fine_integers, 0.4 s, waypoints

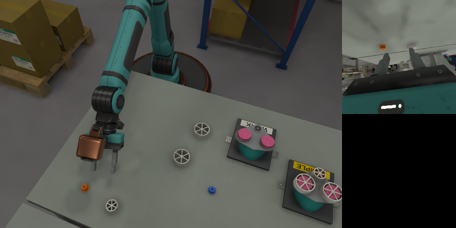R 882 -94 61, 72 -2 -69, 3 100 0, 53. Camera 1244 164 884, -59 -6 -80, -11 99 0
88198,-9408,6131,329,23341,-120,5328

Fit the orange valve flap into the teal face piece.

91091,-15434,4116,1057,23316,-427,5328
